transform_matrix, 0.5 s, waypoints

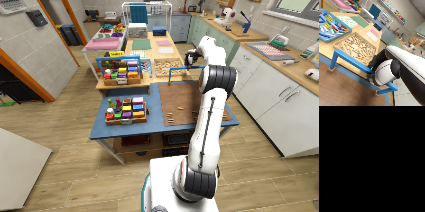R 854 -199 194, 14 0 -99, 99 -1 14, 14, tips 22 47 177, 34 82 179, 9 83 178, -14 57 94, -30 56 84. Base. Camera 19 147 686, 64 -7 -76, -11 -99 0
matrix: 0.007 0.991 0.137 0.854 1.000 -0.007 0.000 -0.199 0.001 0.137 -0.991 0.194; gripper: 0.014; thumb: 0.022 0.047 0.177; index: 0.034 0.082 0.179; middle: 0.009 0.083 0.178; ring: -0.014 0.057 0.094; little: -0.030 0.056 0.084
base: 0.000 0.000 0.000

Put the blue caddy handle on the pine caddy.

matrix: 0.007 0.991 0.137 0.854 1.000 -0.007 0.000 -0.199 0.001 0.137 -0.991 0.218; gripper: 0.000; thumb: 0.024 0.070 0.170; index: 0.032 0.069 0.175; middle: 0.008 0.074 0.174; ring: -0.014 0.058 0.085; little: -0.029 0.058 0.078
